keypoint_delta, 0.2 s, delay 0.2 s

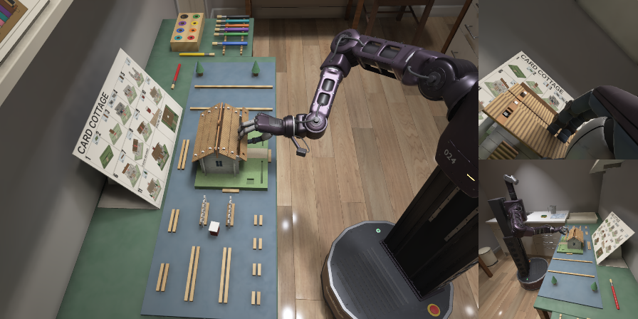R -16 750 644, -76 65 3, -64 -76 2, 22, tips 12 22 104, 20 56 105, 5 56 105, -8 35 47, -18 35 43. Base. Camera 877, -4 80 60, 100 5 0

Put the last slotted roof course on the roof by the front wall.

R496501500493491498512515499t501510498i500495498m500496499r500500500l500500500 B500500500
